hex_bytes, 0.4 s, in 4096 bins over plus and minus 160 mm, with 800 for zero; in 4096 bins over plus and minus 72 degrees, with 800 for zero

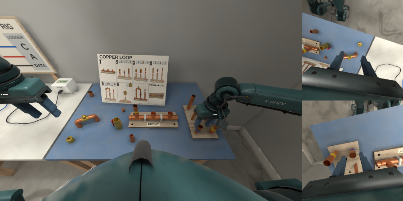R 235 412 244, -1 100 -2, -100 -1 -4, 40. L -339 263 196, 0 100 1, -100 0 -7, 52. Base. Head -4 46. Camera 501, 0 72 69, 100 0 0

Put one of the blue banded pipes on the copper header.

8077F7967800800800B55800800800800800800868800800800800800
